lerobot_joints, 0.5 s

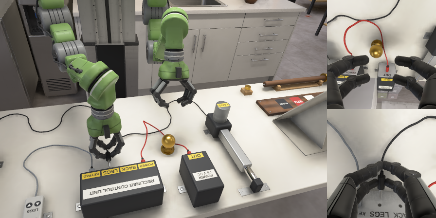R joints -21 13 41 56 124 142 45, 541 -19 57, 0 0 -100, -18 98 0, 0, tips 19 -2 146, 18 7 147, -18 12 146, -18 -13 145. L joints 0 -19 51 106 105 165 22, 459 198 151, 32 0 -95, -12 99 -4, 40, tips 18 28 131, 18 -28 131, -18 -28 131, -18 28 131. Torso joints 749. Base. Camera 1061 25 630, -76 18 -62, 18 98 7
{"right_j1.pos": -21.3, "right_j2.pos": 12.7, "right_j3.pos": 40.7, "right_j4.pos": 56.4, "right_j5.pos": 124.4, "right_j6.pos": 141.9, "right_j7.pos": 45.4, "right_grip.pos": 0, "right_thumb_x.pos": 18.8, "right_thumb_y.pos": -2.3, "right_thumb_z.pos": 146.2, "right_index_x.pos": 18.4, "right_index_y.pos": 6.7, "right_index_z.pos": 147.2, "right_middle_x.pos": -18.4, "right_middle_y.pos": 11.5, "right_middle_z.pos": 145.9, "right_ring_x.pos": -18.4, "right_ring_y.pos": -13.1, "right_ring_z.pos": 145.3, "left_j1.pos": 0.2, "left_j2.pos": -19.4, "left_j3.pos": 50.5, "left_j4.pos": 105.7, "left_j5.pos": 104.8, "left_j6.pos": 165.1, "left_j7.pos": 21.7, "left_grip.pos": 32, "left_thumb_x.pos": 18.4, "left_thumb_y.pos": 28.3, "left_thumb_z.pos": 130.9, "left_index_x.pos": 18.4, "left_index_y.pos": -27.8, "left_index_z.pos": 130.6, "left_middle_x.pos": -18.4, "left_middle_y.pos": -27.8, "left_middle_z.pos": 130.7, "left_ring_x.pos": -18.4, "left_ring_y.pos": 28.3, "left_ring_z.pos": 130.5, "t1.pos": 749.3, "forward.pos": 0.0, "left.pos": 0.0, "turn_left.pos": 0.0}

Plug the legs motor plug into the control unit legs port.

{"right_j1.pos": -20.6, "right_j2.pos": 17.8, "right_j3.pos": 36.5, "right_j4.pos": 54.4, "right_j5.pos": 127.2, "right_j6.pos": 138.3, "right_j7.pos": 47.9, "right_grip.pos": 0, "right_thumb_x.pos": 18.7, "right_thumb_y.pos": 24.9, "right_thumb_z.pos": 128.1, "right_index_x.pos": 18.4, "right_index_y.pos": -33.3, "right_index_z.pos": 118.4, "right_middle_x.pos": -18.4, "right_middle_y.pos": -25.5, "right_middle_z.pos": 121.7, "right_ring_x.pos": -18.4, "right_ring_y.pos": 22.9, "right_ring_z.pos": 122.9, "left_j1.pos": 0.2, "left_j2.pos": -19.3, "left_j3.pos": 50.5, "left_j4.pos": 105.7, "left_j5.pos": 104.8, "left_j6.pos": 165.1, "left_j7.pos": 21.7, "left_grip.pos": 31, "left_thumb_x.pos": 18.4, "left_thumb_y.pos": 28.2, "left_thumb_z.pos": 130.9, "left_index_x.pos": 18.4, "left_index_y.pos": -28.0, "left_index_z.pos": 130.5, "left_middle_x.pos": -18.4, "left_middle_y.pos": -28.0, "left_middle_z.pos": 130.7, "left_ring_x.pos": -18.4, "left_ring_y.pos": 28.4, "left_ring_z.pos": 130.4, "t1.pos": 749.3, "forward.pos": 0.3, "left.pos": 0.0, "turn_left.pos": 0.0}
